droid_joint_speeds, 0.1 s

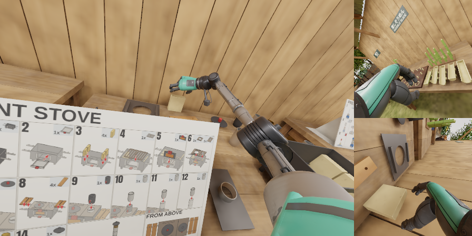R joints 98 59 -52 44 108 -54 -112, 769 -562 132, 69 -34 -64, 44 90 -1, 83, tips 15 -2 125, 24 96 125, 7 96 125, -10 40 66, -21 39 60. L joints 33 67 77 115 86 -110 3, 361 502 386, 48 0 -88, -88 0 -48, 20, tips 15 -30 124, 24 -64 125, 6 -65 125, -10 -41 66, -21 -39 60. Torso joints 48. Base. Head -40 14. Camera 266 -60 407, 56 -62 -54, -58 -77 28

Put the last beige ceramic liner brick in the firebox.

[-0.05, 0.00, 0.02, -0.02, 0.03, 0.02, -0.05, 0.00, 0.000, 0.000, 0.000, 0.000, 0.000, 0.000, 0.000, 0.000, 0.000, 0.000, 0.000, 0.000, 0.000, 0.000, 0.000, 0.00, 0.00, 0.00, 0.00, 0.00, 0.00, 0.00, 0.79, 0.000, 0.000, 0.000, 0.000, 0.000, 0.000, 0.000, 0.000, 0.000, 0.000, 0.000, 0.000, 0.000, 0.000, 0.000, 0.000, 0.000, 0.000, 0.00, 0.00, 0.00]
